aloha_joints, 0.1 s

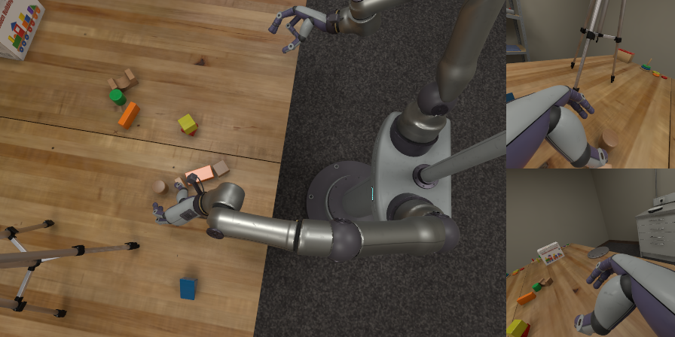R joints 1 4 115 68 -15 -18, 540 -301 204, 67 47 -58, 59 -81 3, 61, tips 17 12 137, 26 90 138, 5 90 138, -11 30 88. L joints 1 53 49 136 -29 -85, 810 217 103, 57 -45 -69, -54 -84 10, 69, tips 17 -8 137, 26 -94 138, 6 -94 138, -11 -31 88. Camera 528 331 1056, 4 -24 -97, -99 -14 -1
[0.012, 0.924, 0.861, 2.368, -0.507, -1.488, 0.66, 0.017, -0.008, 0.137, 0.026, -0.094, 0.138, 0.006, -0.094, 0.138, -0.011, -0.031, 0.088, 0.021, 0.066, 2.002, 1.192, -0.260, -0.309, 0.58, 0.017, 0.012, 0.137, 0.026, 0.090, 0.138, 0.005, 0.090, 0.138, -0.011, 0.030, 0.088]

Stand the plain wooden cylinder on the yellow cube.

[0.006, 0.954, 0.818, 2.371, -0.522, -1.489, 0.64, 0.017, -0.011, 0.137, 0.027, -0.094, 0.138, 0.005, -0.093, 0.138, -0.011, -0.031, 0.087, 0.021, 0.066, 2.002, 1.193, -0.259, -0.310, 0.58, 0.017, 0.012, 0.137, 0.026, 0.090, 0.138, 0.005, 0.090, 0.138, -0.011, 0.030, 0.088]
